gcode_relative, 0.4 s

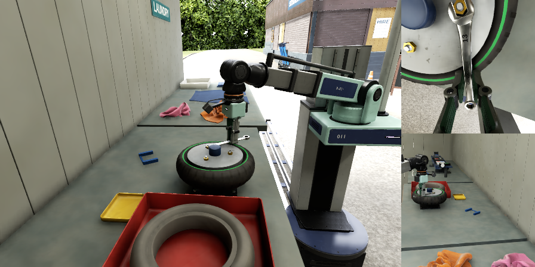R 388 -536 124, -1 -1 -100, -87 -49 2, 12. Base. Camera 1134 -547 429, -93 -13 -36, -12 99 -3

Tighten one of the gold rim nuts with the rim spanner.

G91 G1 X12.6 Y5.4 Z-0.1 A0.1 B0.0 C-8.5 S0.3
